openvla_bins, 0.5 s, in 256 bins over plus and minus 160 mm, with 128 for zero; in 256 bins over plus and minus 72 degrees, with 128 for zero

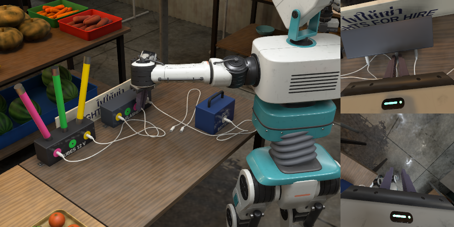R 669 -272 1983, 0 84 54, 98 11 -16, 30. L -134 -30 1935, -17 75 64, 64 -41 65, 11. Base. Camera 1068, 0 -84 -54

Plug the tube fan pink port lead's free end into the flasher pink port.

128 128 128 128 128 128 59 128 128 128 128 128 128 1 128 128 128
